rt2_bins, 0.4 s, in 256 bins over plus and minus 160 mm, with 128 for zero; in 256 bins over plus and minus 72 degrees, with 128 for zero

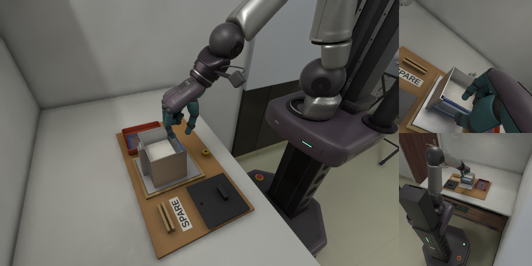R 482 -67 900, 2 0 -100, 99 -10 2, 13, tips 15 27 125, 15 67 126, 6 44 74, -10 40 66, -21 39 59. Camera 658 313 1240, -40 -66 -63, -87 50 3

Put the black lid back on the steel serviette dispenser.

0 105 193 125 128 129 132 221 128 128 128 128 128 128 128 128 128 128 128 128 128 128 128
